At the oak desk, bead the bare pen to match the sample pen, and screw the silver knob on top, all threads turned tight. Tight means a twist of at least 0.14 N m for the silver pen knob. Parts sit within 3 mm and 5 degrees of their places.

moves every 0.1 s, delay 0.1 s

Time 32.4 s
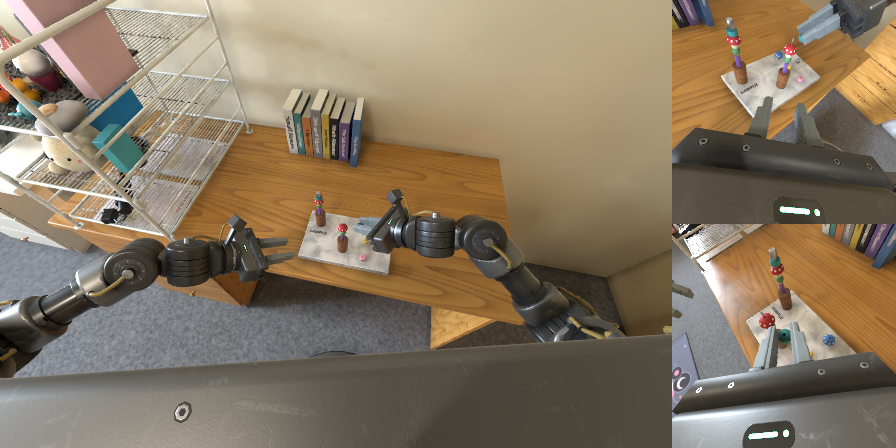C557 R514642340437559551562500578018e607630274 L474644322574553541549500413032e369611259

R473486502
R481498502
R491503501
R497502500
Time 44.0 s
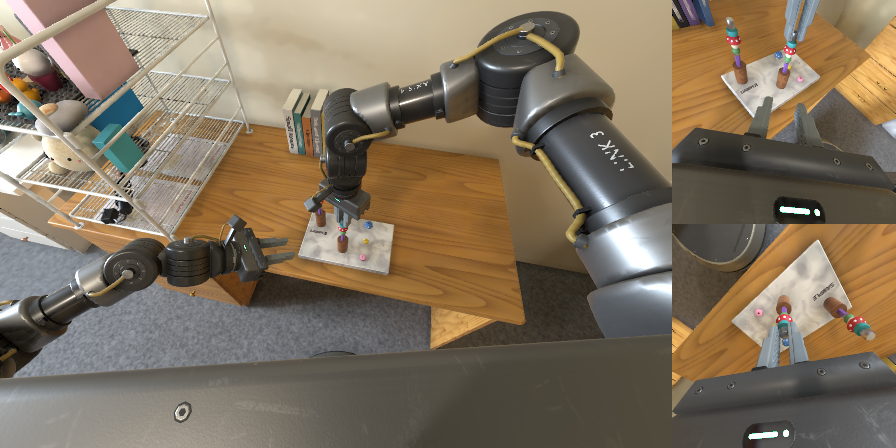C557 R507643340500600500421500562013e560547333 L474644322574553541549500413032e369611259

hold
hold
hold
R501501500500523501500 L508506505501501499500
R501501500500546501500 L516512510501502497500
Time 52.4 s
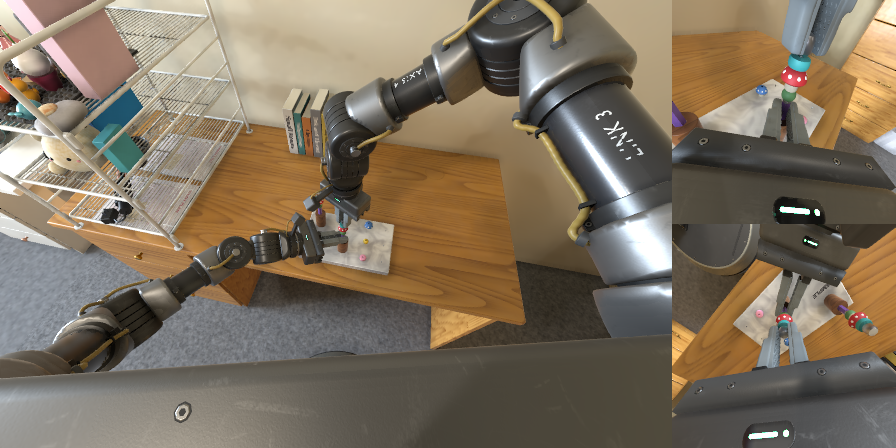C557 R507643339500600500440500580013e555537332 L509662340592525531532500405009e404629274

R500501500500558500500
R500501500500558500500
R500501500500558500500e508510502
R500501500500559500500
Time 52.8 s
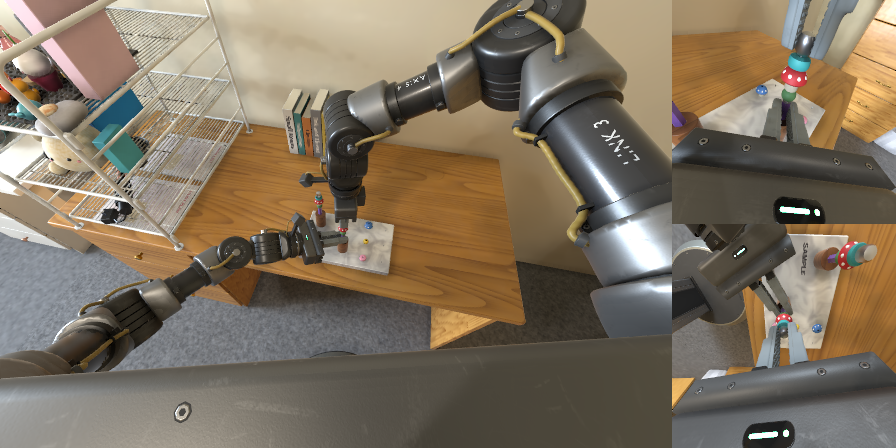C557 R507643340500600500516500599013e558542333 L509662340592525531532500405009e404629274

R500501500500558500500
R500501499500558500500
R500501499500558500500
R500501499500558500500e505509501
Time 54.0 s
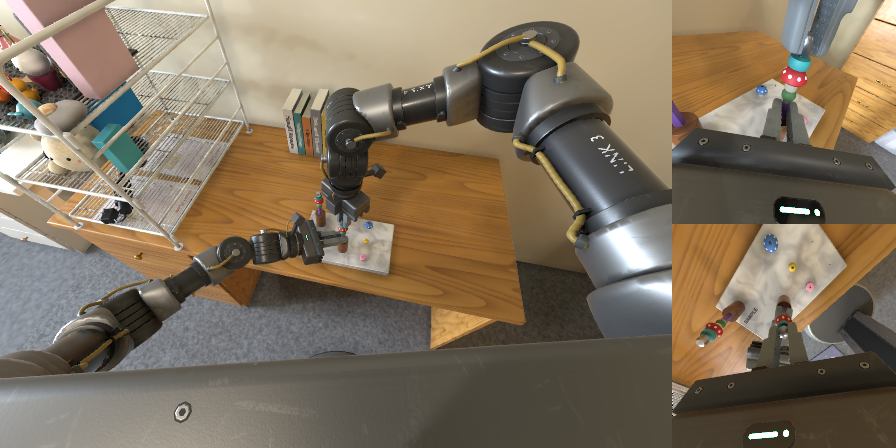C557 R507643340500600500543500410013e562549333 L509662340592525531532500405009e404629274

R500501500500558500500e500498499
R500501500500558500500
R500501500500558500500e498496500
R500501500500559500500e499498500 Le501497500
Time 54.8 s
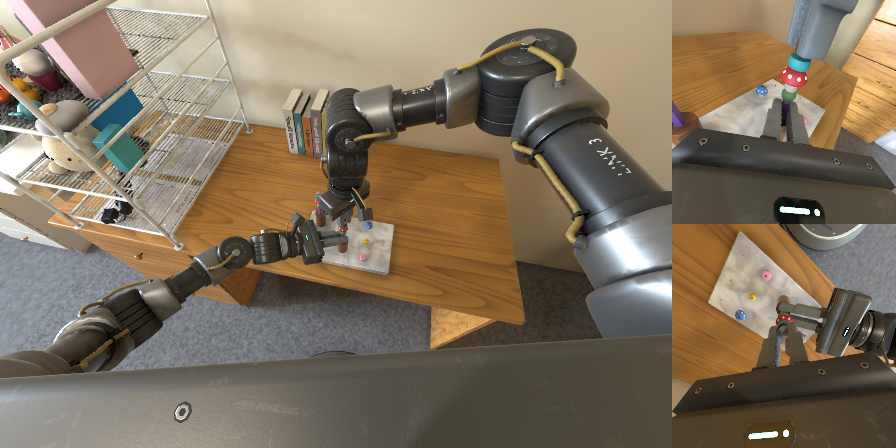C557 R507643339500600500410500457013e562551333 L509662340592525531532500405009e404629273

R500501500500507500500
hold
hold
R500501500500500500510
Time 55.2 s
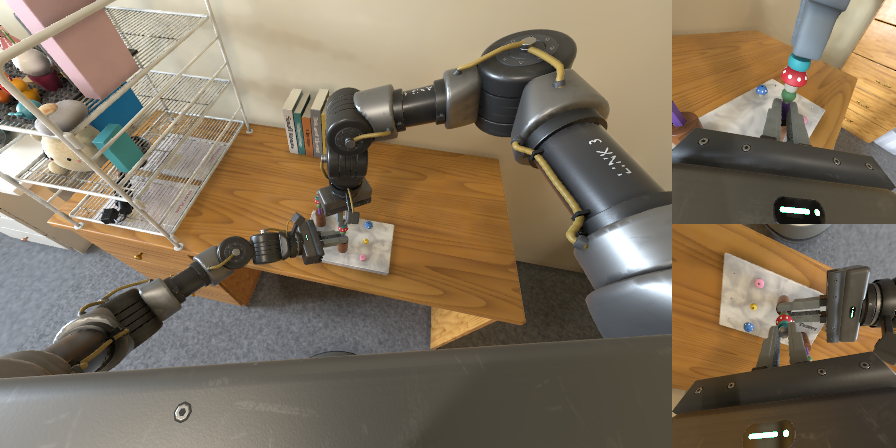C557 R507643340500600500407500463013e562551333 L509662340592525531532500405009e404629274

R500501500500500500509
hold
hold
R500501500500496500500
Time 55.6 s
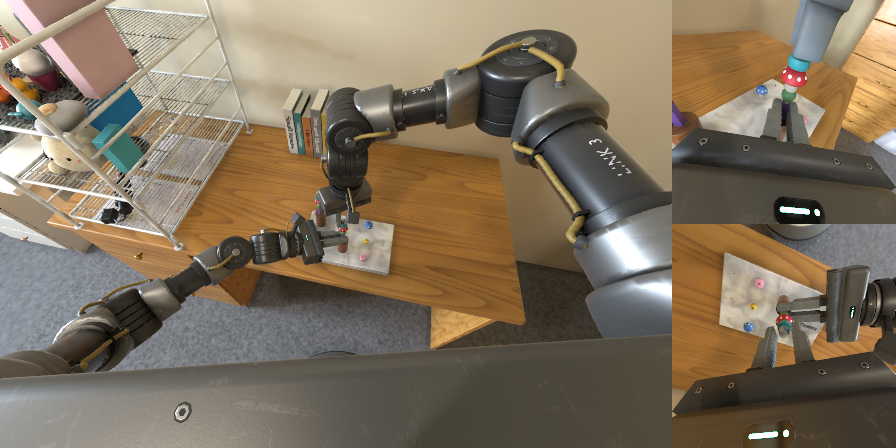C557 R507643340500600500407500463022e563551333 L509662340592525531532500405009e404629274

R500501500500477500500
R500501500500456500500
R500501499500444500500e494484499
R500501499500443500500
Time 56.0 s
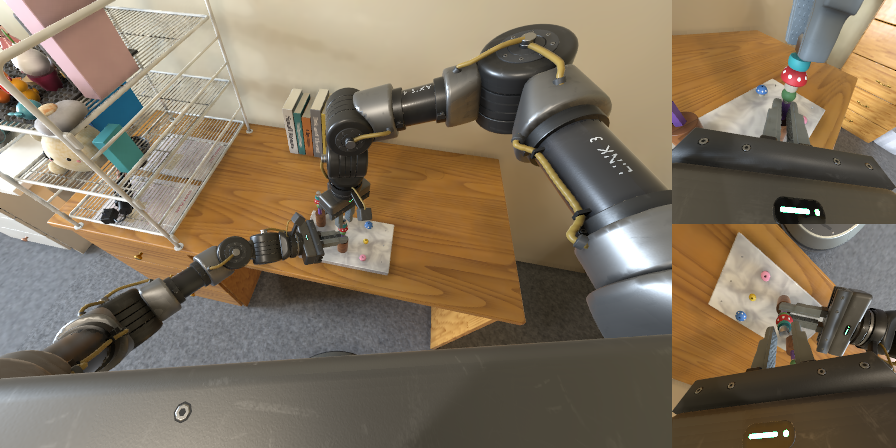C557 R507643339500600500436500423022e561548333 L509662340592525531532500405009e404629274

R500500500500442500500
R500501500500442500500
R500501500500442500500e493483498
R500501500500442500500
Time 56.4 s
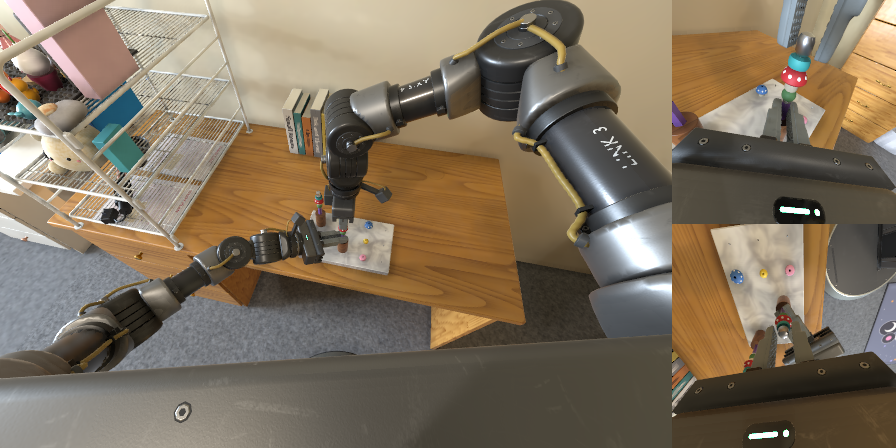C557 R507643339500600500522500402022e559543333 L509662340592526531532500405009e404629274

R500500501500442500500
R500501500500442501500
R500501500500442500500e493484497
R500501500500441500500
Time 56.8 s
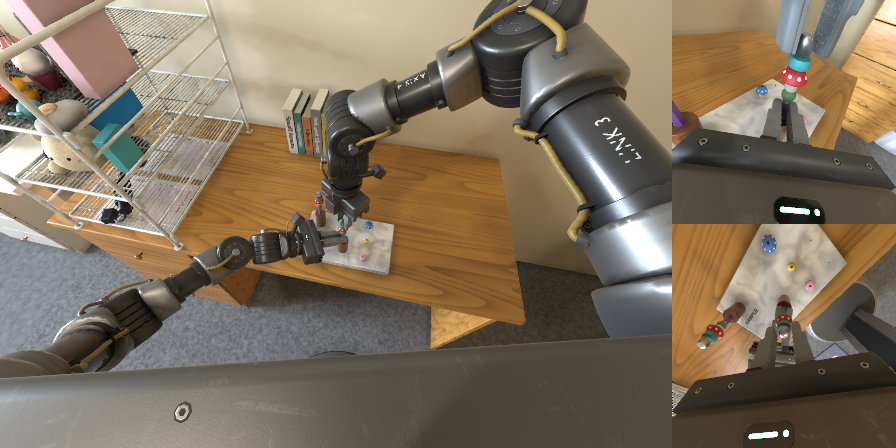C557 R507643339500600500580500440022e556538332 L509662340592526531532500405009e404629274

R500500500500441500500
R500501500500441500500e499494499
R500501500500442500500
R501501500500442500500e502499500
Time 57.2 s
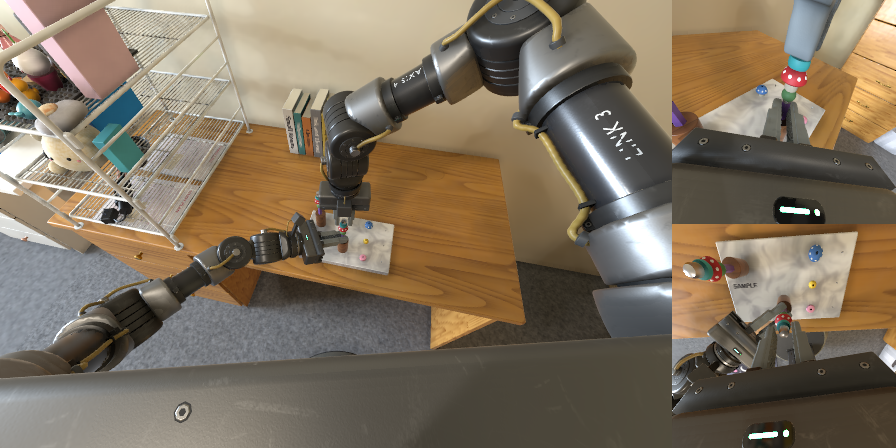C557 R507643339500600500599500517022e554535331 L509662340592525531532500405009e404629274

R501501500500442500500
R500501500500442501500e502499500
R500501500500442501500e501498500
R500501500500442500500e503502501
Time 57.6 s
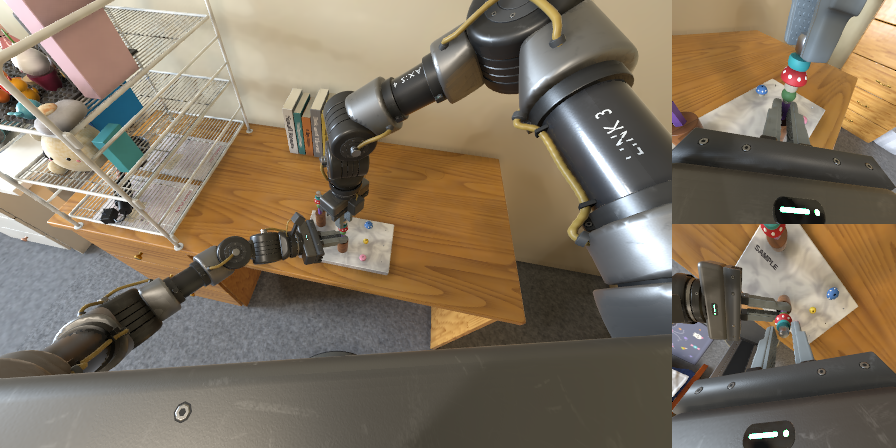C557 R507643339500600500556500583022e554534331 L509662340592525531532500405009e404629274

R500501500500442500500
R500501500500441500500e501500500
R500501500500441500500
R500501500500442500500e501499500
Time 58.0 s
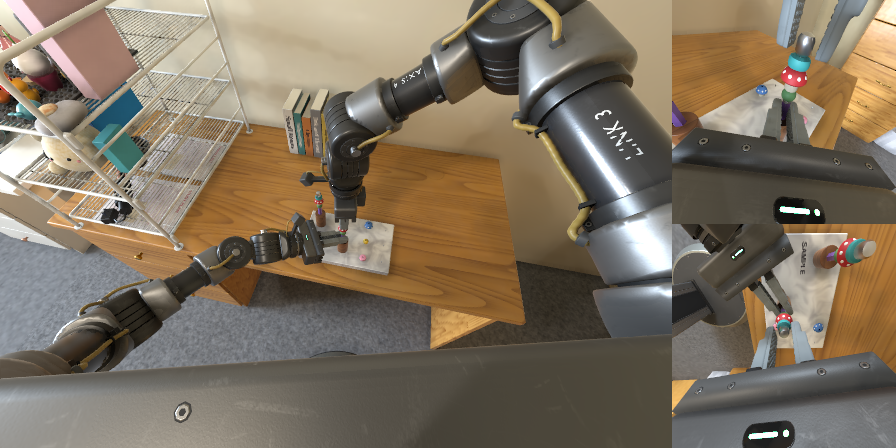C557 R507643339500600500469500595022e554534331 L509662340592526531532500405009e404629274

R500501500500442500500e499496499
R500501500500441500500e501499500
R500501500500442500500
R500501500500446500500
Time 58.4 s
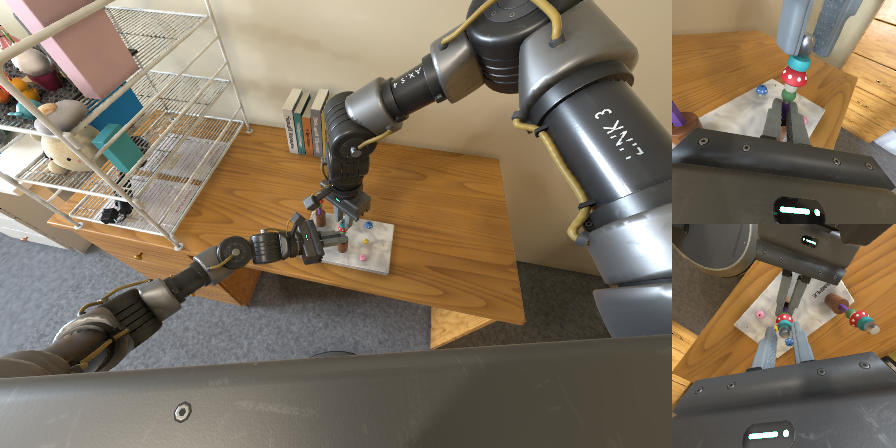C557 R507643339500600500414500552022e553534331 L509662340592525531532500405009e404629274

R500501500500464500500
hold
hold
hold
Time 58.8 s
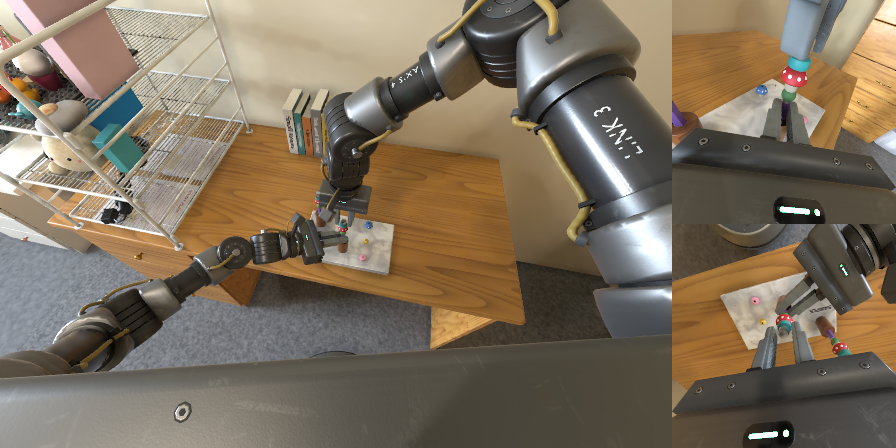C557 R507643340500600500402500522022e552532330 L509662340592525531532500405009e404629274

R500501500500500500478
hold
hold
hold
R500501500500512500500
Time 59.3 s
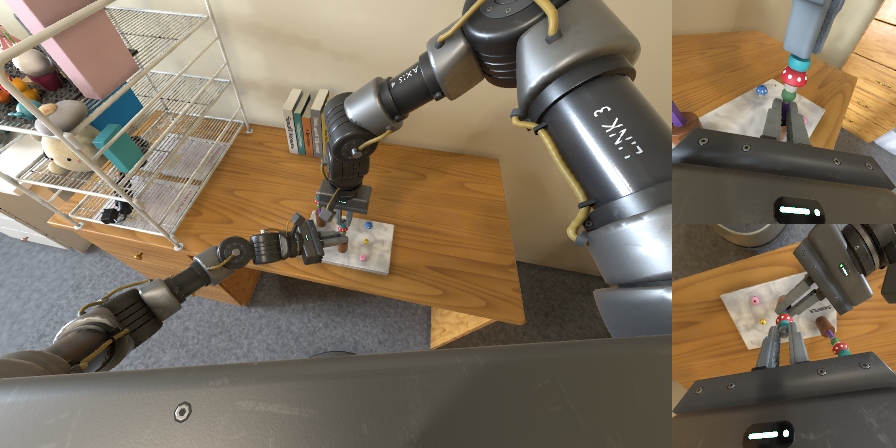C557 R507643340500600500402500522013e552532330 L509662340592525531532500405009e404629274

R500501500500534500500
R500501500500551500500
R500501500500557500500
R500501500500559500500
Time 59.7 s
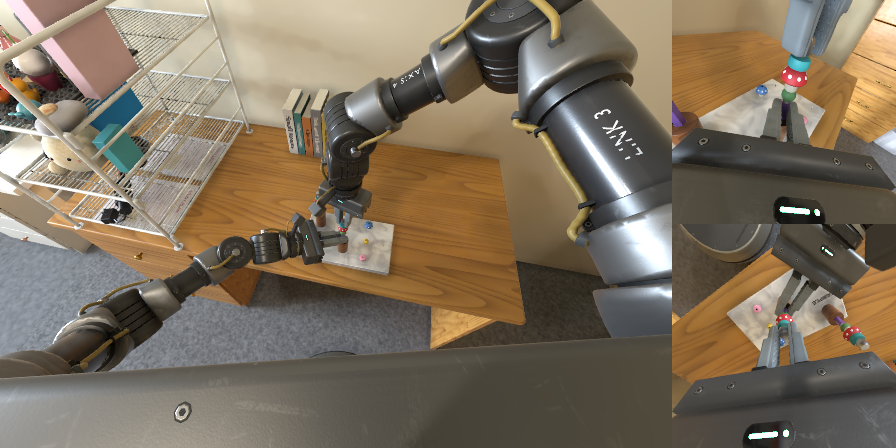C557 R507643340500600500424500565013e555536331 L509662340592525531532500405009e404629274

R500501500500559500500
R500501500500558500500
R500501500500558500500
R500501499500559500500
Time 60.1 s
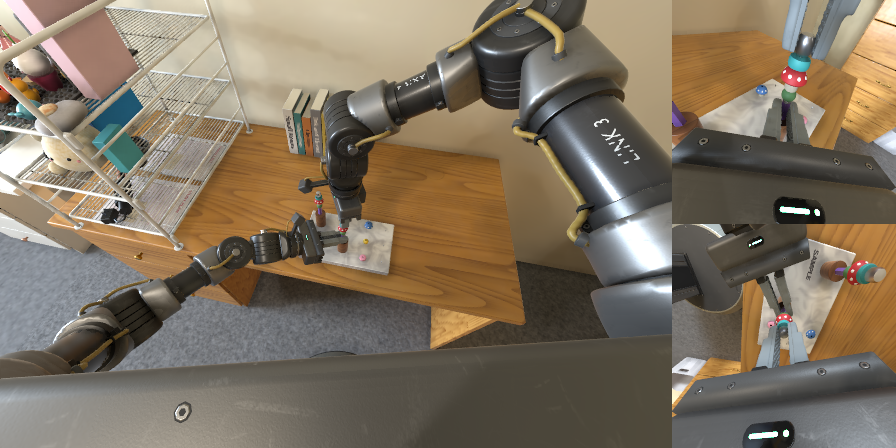C557 R507643340500600500495500600013e558542332 L509662340592525531532500405009e404629274

R500501500500559500500e508510502
R500501500500558500500
R500501500500557500500
R500501499500558500500
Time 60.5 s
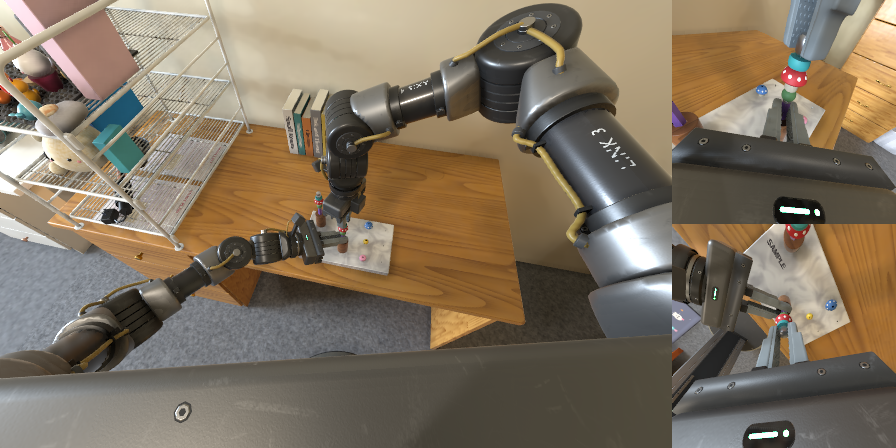C557 R507644340500600500576500564013e561548333 L509662340592525531532500405009e404629274

R500501500500558500500
R500501500500559500500e501501500 Le499501500
R500501500500559500500e500497500
R500501499500558500500e499496500 Le498500500
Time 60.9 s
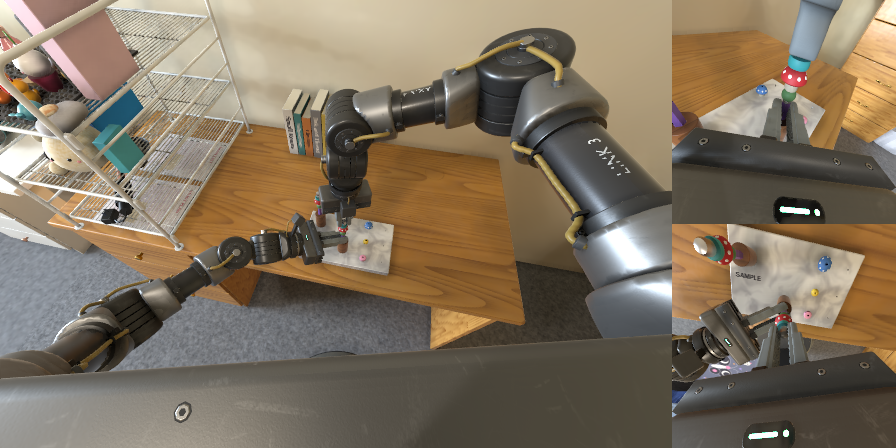C557 R507644340500600500600500499013e562550333 L509662340592526531532500405009e404629274

R500501500500558500500e500498500 Le498499501
R500501500500558500500
R500501500500559500500e500497500
R500501500500559500500
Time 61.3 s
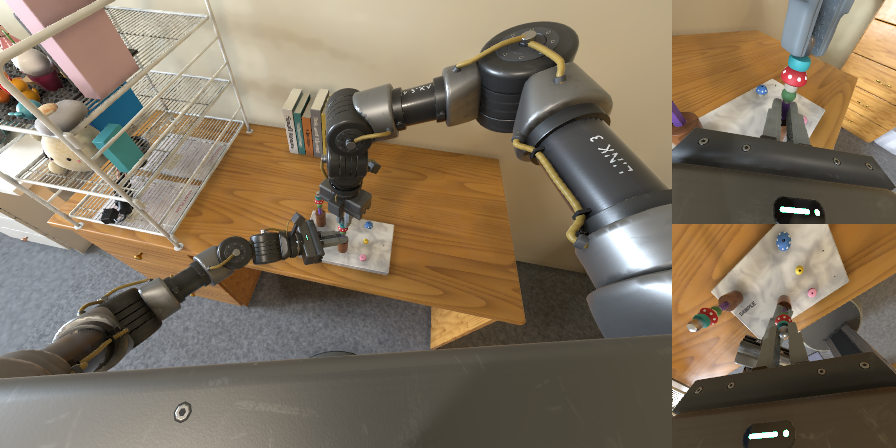C557 R507643340500600500568500427013e562550333 L509662340592525531532500405009e404629274

R500501500500558500500e500496500
R500501500500558500500e500497500
R500501500500558500500e500497500
R500501500500558500500e500498500
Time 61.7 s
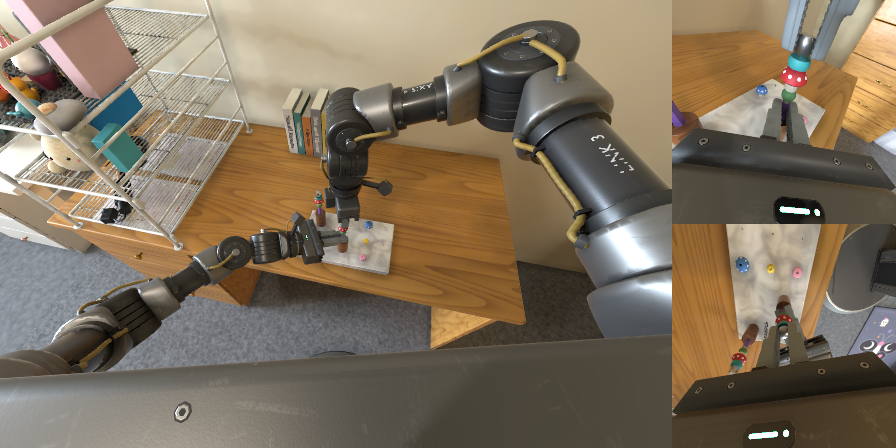C557 R507644340500600500494500400013e562550333 L509662340592525531532500405009e404629274

R500501500500558500500
R500501500500558500500e501500500
R500501500500559500500e500499500 Le499501500
R500501500500546500500
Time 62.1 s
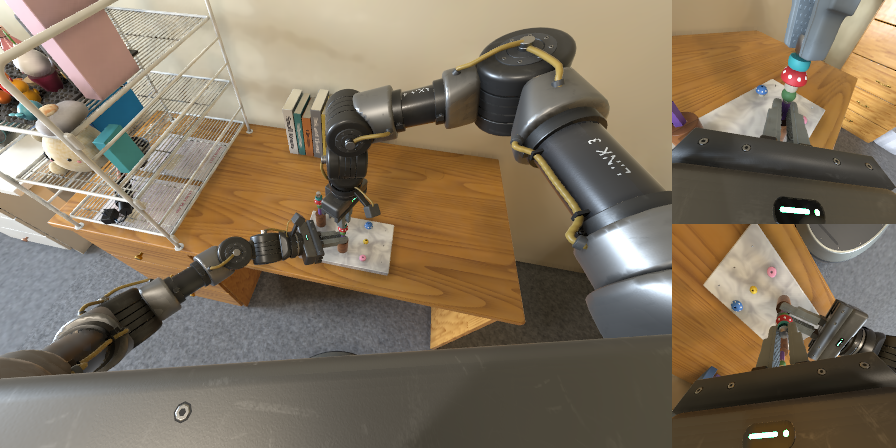C557 R507644340500600500418500443013e562550333 L509662340592525531532500405009e404629274

R500501500500524500500
R500501500500508500500
hold
hold
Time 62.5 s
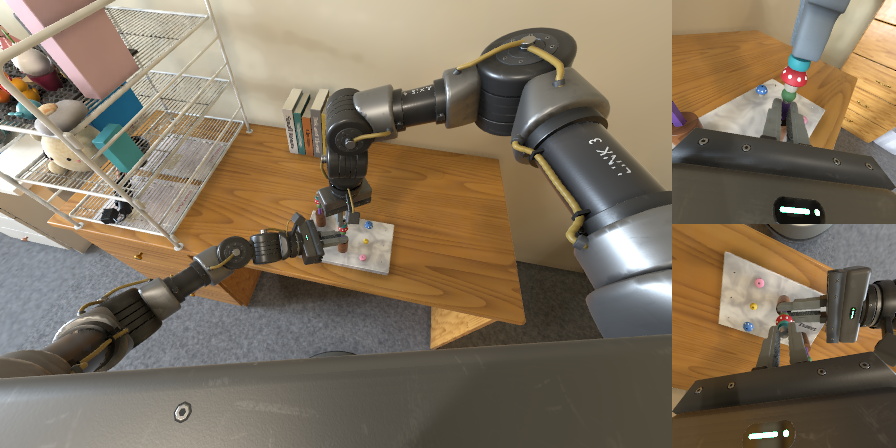C557 R507643340500600500407500463013e562551333 L509662340592526531532500405009e404629274

R500501500500499500510
R500501500500499500509
hold
hold
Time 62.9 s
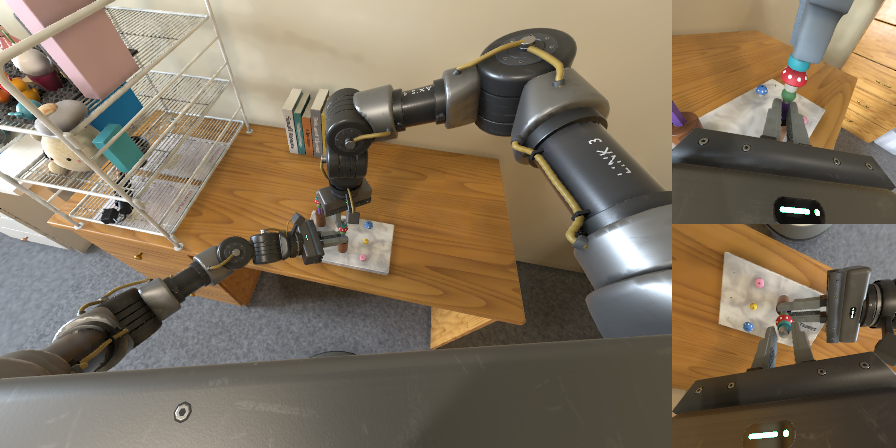C557 R507643340500600500407500462023e562551333 L509662340592525531532500405009e404629274

R500501500500497500500
R500501499500478500500
R500501499500457500500e495488499
R500501500500445500500
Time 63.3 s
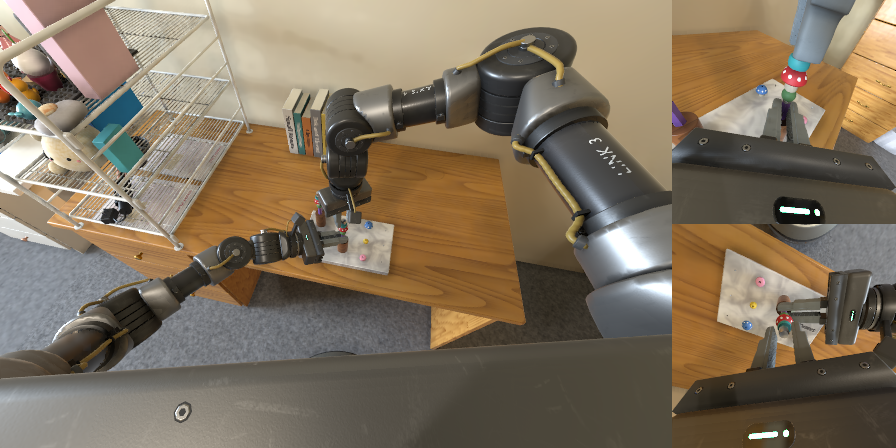C557 R507643339500600500416500445022e561549333 L509662340592525531532500405009e404629274

R500500501500442500500
R500501500500442500500e496486499
R500501500500442500500
R500501500500441500500e493483498
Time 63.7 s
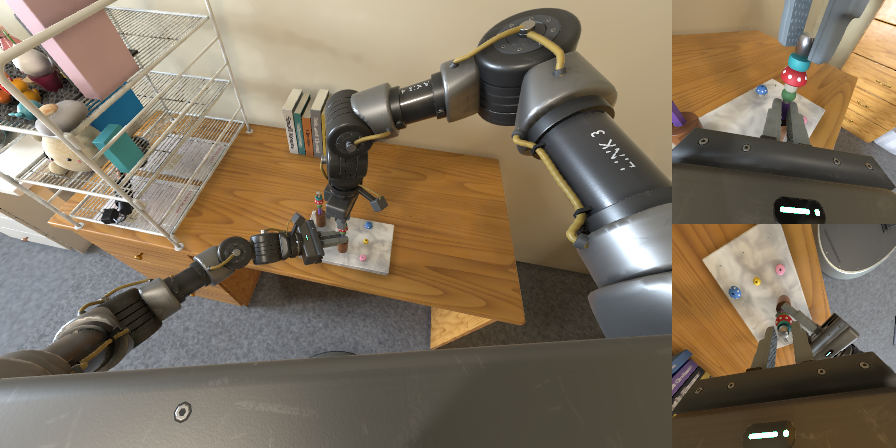C557 R507644340500600500481500402022e559544333 L509662340592526531532500405009e404629274

R500500500500441500500
R500500500500441500500
R500501500500442500500e492485497
R500501500500442500500
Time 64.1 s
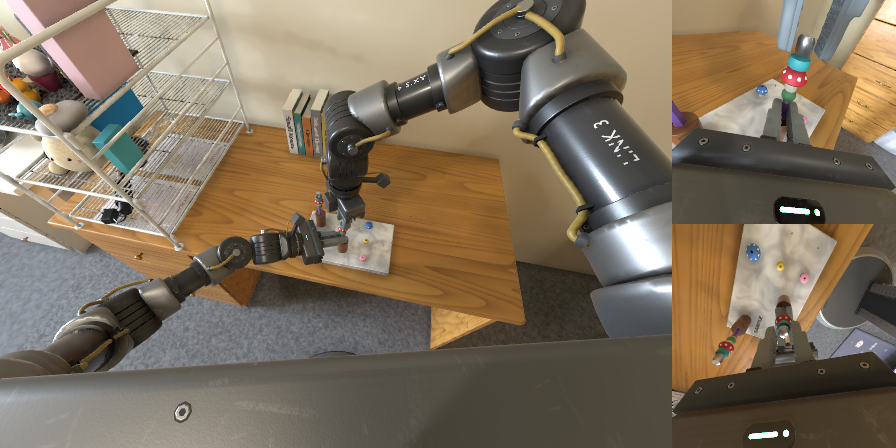C557 R507644340500600500559500419022e556539332 L509662340592525531532500405009e404629274

R500501500500442500500
R500501500500442500500
R500501500500441500500e499493499
R501501500500441500500e502498500
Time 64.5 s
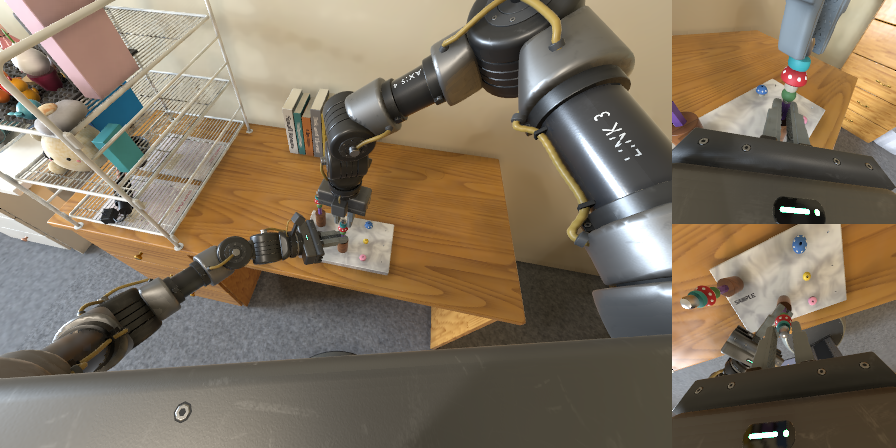C557 R507643340501600500599500487022e553534331 L509662340592525531532500405009e404629274

R500501500500443501500
R500501500500442500500e502499500
R500500500500442500500
R500501500500442500500e504502501
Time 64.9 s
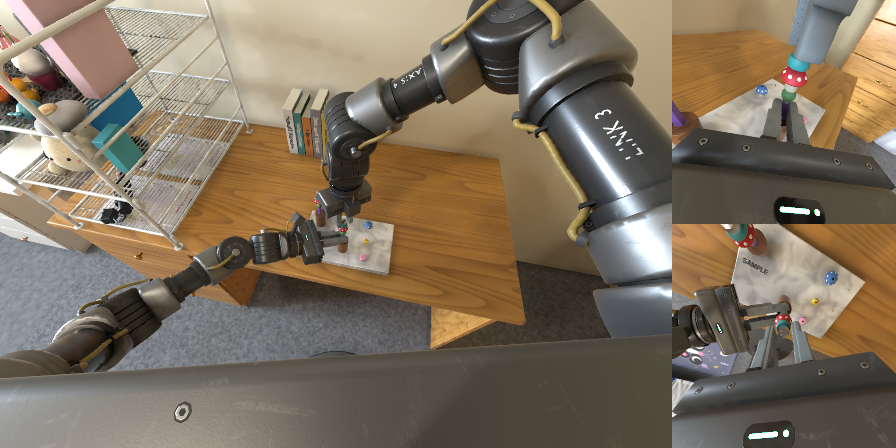C557 R507643340500600500571500570022e554534331 L509662340592525531532500405009e404629274

R500501500500441500500
R500501500500442500500e501500500
R500501500500441500500
R500501500500442500500e501500500
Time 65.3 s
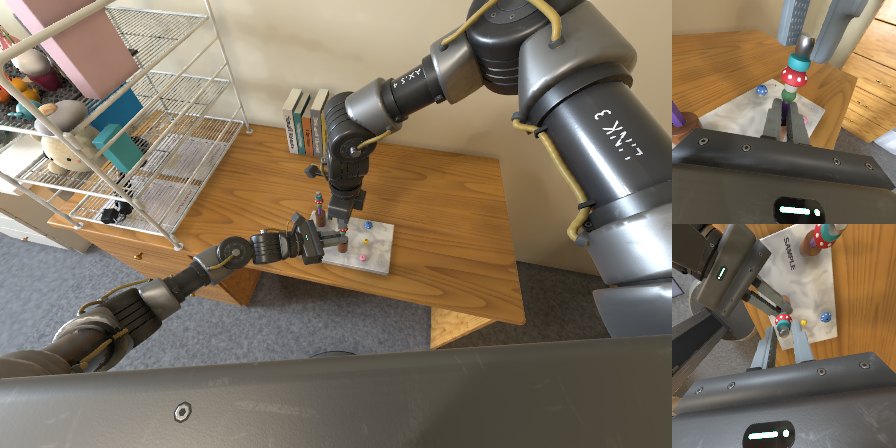C557 R507643340500600500508500600022e554534331 L509662340592526531532500405009e404629274

R500501500500442500500
R500501500500442500500e503502501
R500501500500442500500
R500501500500442500500
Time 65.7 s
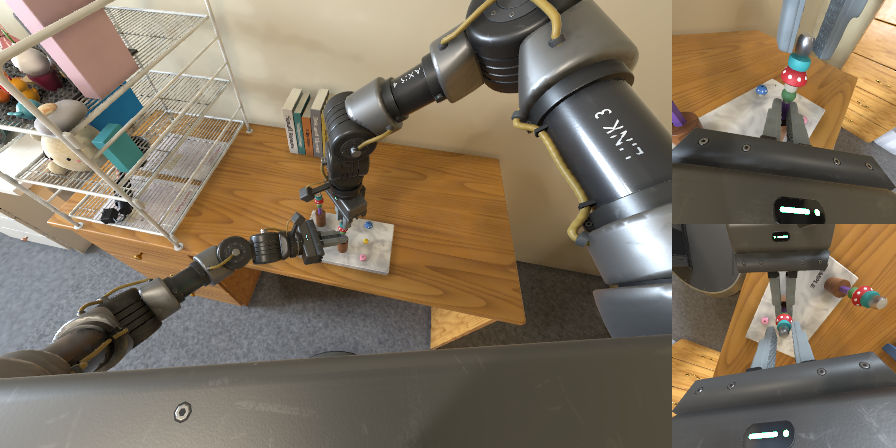C557 R507643340500600500434500575022e554534331 L509662340592525531532500405009e404629274

R500501500500445500500
R500501500500463500500
R500501499
hold
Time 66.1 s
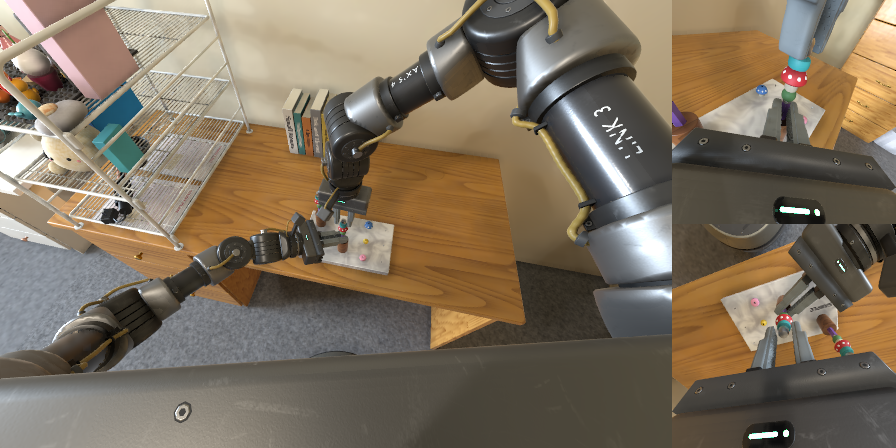C557 R507643340500600500402500522022e551531330 L509662341592525531532500405009e404629274

hold
hold
R500501500500500500478
hold
hold
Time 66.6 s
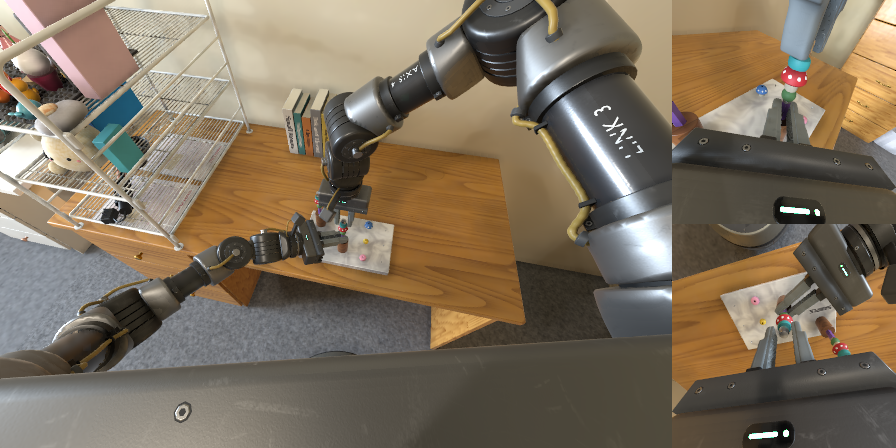C557 R507643340500600500402500522014e551531330 L509662340592525531532500405009e404629274

hold
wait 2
R500501500500512500500
R500501500500534500500
R500501500500551500500
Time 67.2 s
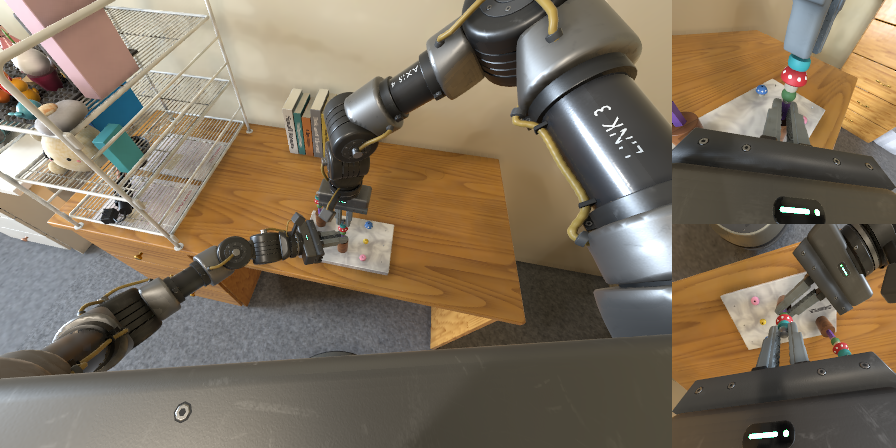C557 R507643340500600500405500532013e552533330 L509662340592525531532500405009e404629274

R500501500500558500500
R500501500500558500500
R500501500500559500500
R500501500500558500500
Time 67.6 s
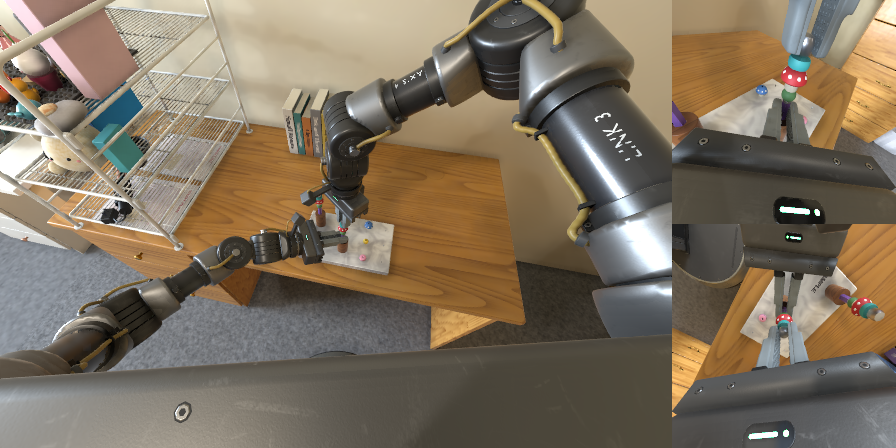C557 R507643340500600500465500594013e556538332 L509662340592525531532500405009e404629274

R500501500500559500500
R500501500500558500500e508509502
R500501499500558500500
R500501499500558500500
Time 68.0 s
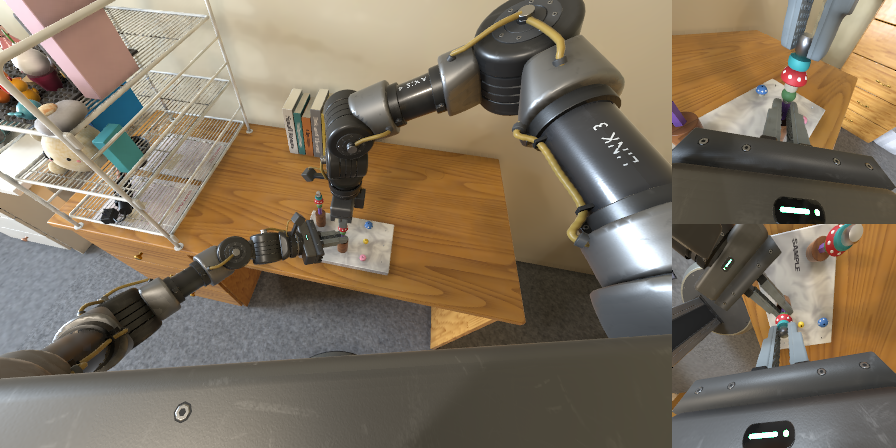C557 R507643340500600500535500594013e559543333 L509662340592526531532500405009e404629274

R500501500500558500500
R500501500500558500500
R500501500500559500500
R500501499500558500500e504505501
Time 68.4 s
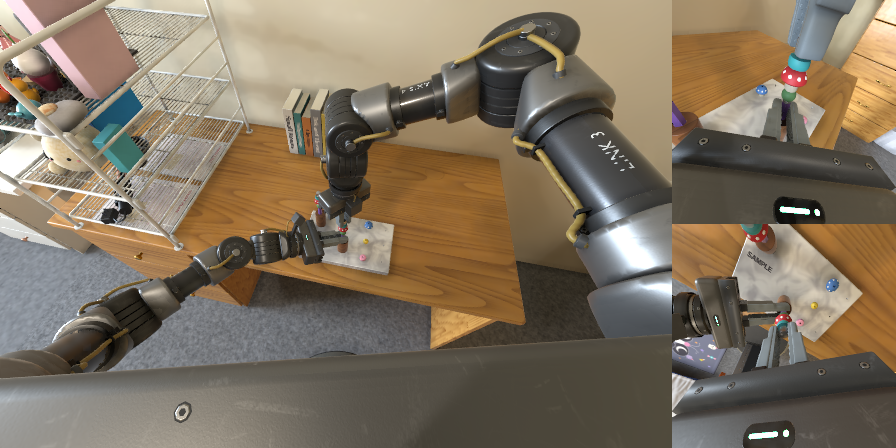C557 R507643340500600500596500529013e561549333 L509662340592525531532500405009e404629274

R500501500500558500500e500497500
R500501500500558500500
R500501500500558500500e500497500 Le500500500
R500502500500558500500
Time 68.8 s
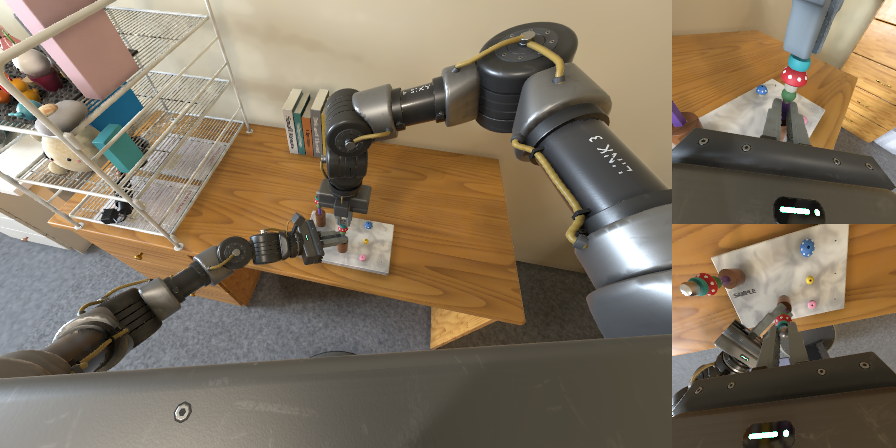C557 R507644340500600500592500460013e562550333 L509662340592525531532500405009e404629274

R500501500500558500500e499495500 Le499500500
R500501500500559500500e499497500 Le498499500
R500501500500558500500e500496500
R500501500500559500500e501499500
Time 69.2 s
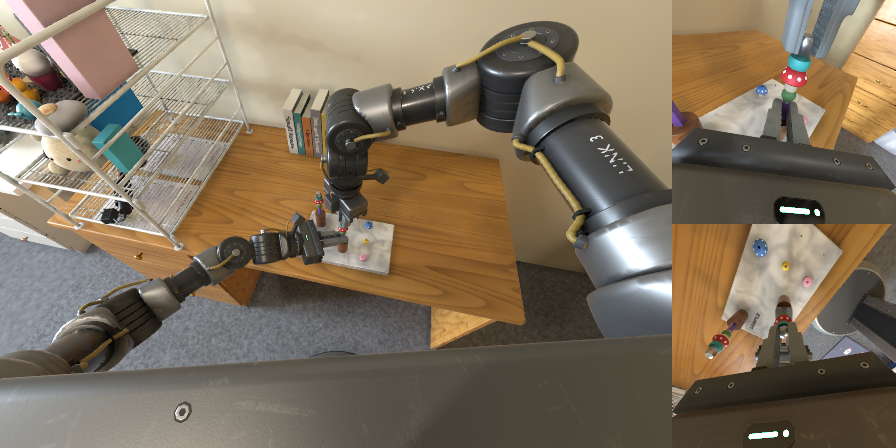C557 R507643340500600500525500403013e562549333 L509662340592525531532500405009e404629274

R500501500500558500500e501501500
R500501500500558500500e500497500
R500501500500558500500
R500501500500558500500e502505500 Le499501500
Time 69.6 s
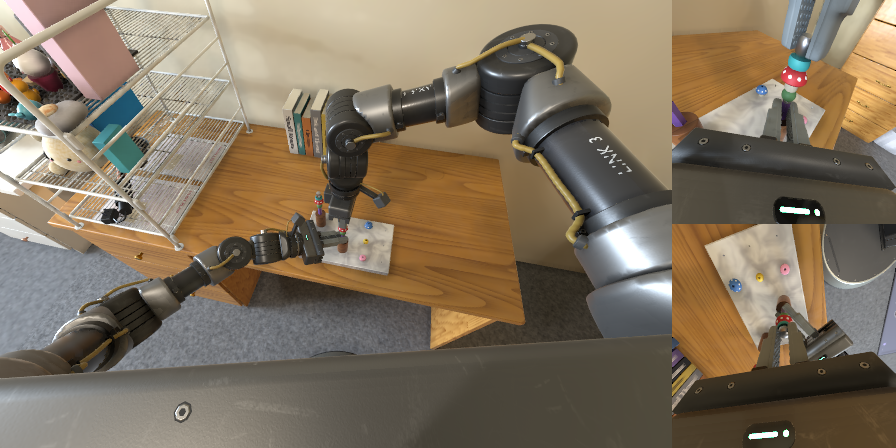C557 R507644340500600500456500410013e562550333 L509662340592526531532500405009e404629274

R500501500500558500500e500501500 Le499501500
R500501500500546500500e499495500
R500501500500524500500
R500501500500508500500
